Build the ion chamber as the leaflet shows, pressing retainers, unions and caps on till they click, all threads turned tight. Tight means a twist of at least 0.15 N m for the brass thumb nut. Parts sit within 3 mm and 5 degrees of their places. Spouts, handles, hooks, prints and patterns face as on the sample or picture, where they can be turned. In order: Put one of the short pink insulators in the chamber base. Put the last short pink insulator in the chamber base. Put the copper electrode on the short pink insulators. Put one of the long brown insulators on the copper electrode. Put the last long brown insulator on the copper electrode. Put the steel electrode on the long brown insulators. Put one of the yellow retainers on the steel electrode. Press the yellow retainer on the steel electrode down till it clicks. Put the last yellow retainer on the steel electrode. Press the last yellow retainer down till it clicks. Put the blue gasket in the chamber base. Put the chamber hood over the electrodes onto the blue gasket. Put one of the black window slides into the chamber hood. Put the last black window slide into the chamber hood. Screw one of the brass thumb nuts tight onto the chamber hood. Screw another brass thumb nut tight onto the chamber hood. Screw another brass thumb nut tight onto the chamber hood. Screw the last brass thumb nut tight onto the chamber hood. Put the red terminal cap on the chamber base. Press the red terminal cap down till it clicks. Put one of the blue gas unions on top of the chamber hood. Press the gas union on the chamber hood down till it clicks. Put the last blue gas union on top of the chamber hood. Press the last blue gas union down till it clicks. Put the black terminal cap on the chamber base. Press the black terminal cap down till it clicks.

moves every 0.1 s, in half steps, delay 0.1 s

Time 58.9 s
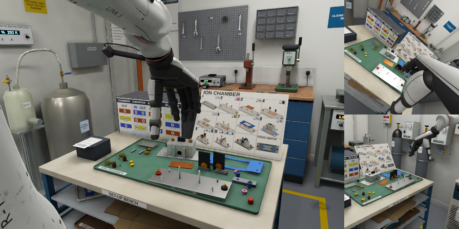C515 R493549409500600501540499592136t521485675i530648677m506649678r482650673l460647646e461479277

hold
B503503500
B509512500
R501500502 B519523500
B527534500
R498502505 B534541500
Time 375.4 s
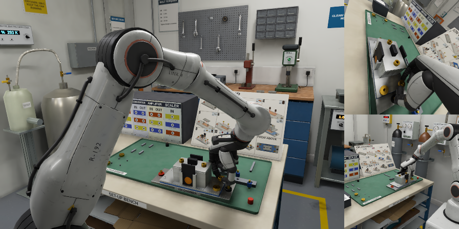C515 R538613440502600495466505594009t525543655i525584657m509562605r486557594l470556584e478502360

Rt502517493i503486492r500500496
Rt501516493m500500495r500500496l501501496
R500498500500506500500t501517493i502486493m500500495r500500496l501501496
R500498500500518500500t502516494r500501496
R500498500499526498500i502486494m500500496r500501496l500501497
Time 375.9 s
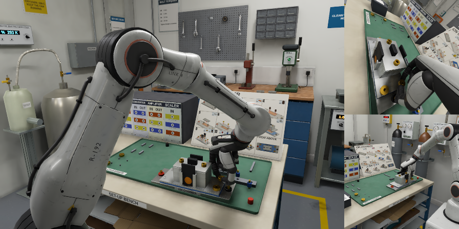C515 R539614440502600495469505595006t524545654i526583655m509561597r486557587l470557578e478502360

R500498500499528498500m500500496r500501496l500501497
R500498500500528500500
R500498500500528500500m500501496r499501496l500501497
R500498500499528498500
R499498498499528498500
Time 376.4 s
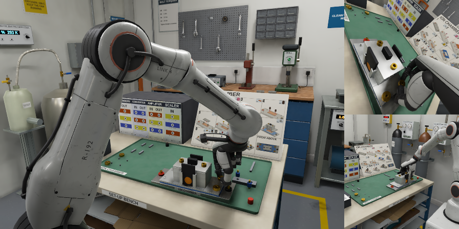C515 R539613440500600495495505600006t524545654i526582656m509562591r486558582l470558574e473499357

R499498498499530498500m500502498r500502499l500501499
R500498500500528500500
R502498499499528498500
R502498499499528498500t503517493r499502499
R500498500499522498500
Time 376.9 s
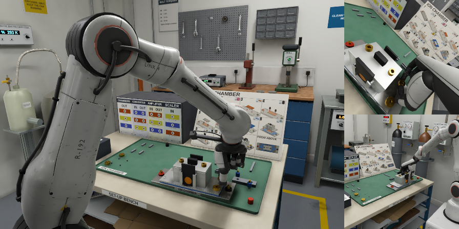C515 R539613440499600495522506597007t524545654i526582656m509564589r486560580l469560573e468497355

hold
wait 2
R500498500500500500500t501509497i501493497
Rt500501500i500499500
Rt500499500i500501500
Rt500499500i500501500
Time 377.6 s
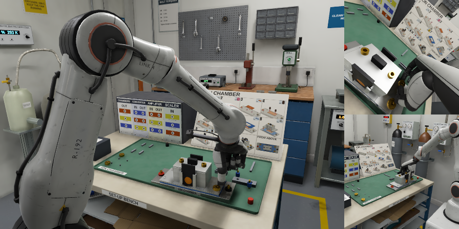C515 R539613440498600495530505595009t523543655i525583657m509564589r485561580l469560572e466496354

Rt501499499i500502499
R499500498t501498499i500502499
Ri500502500
hold
Rt500501500i500503500m500499504r500499502l500499502
Ri499503500
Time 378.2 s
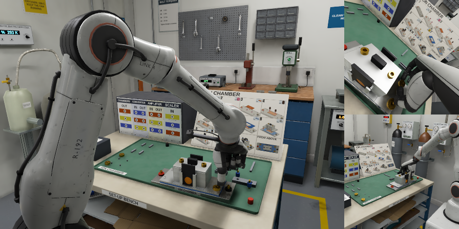C515 R539613440498600495529505595013t524541654i526586656m509564589r485561580l469560572e466496354

Ri499503500r501499502
Rt500501500r501500502l500499501
hold
R499498498500492500500r499500501l501500501
R498494496500476500500
R504492500500466500500i500499500
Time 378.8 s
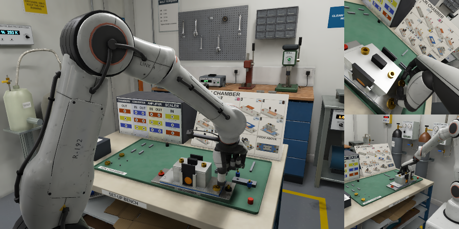C515 R539613440499600495527506596013t524542654i525589656m509563593r486560583l468558575e466496354

R516494508500464500500t500501500m500499503r500499502l501499502
R507498512500470500500m500499506r500499503l500499502
R474500506500484500500t500502500l500499502
R460500493500494500500t500503500r500500503l501500502
R472500479t502505500m500500501r500499502l501500502
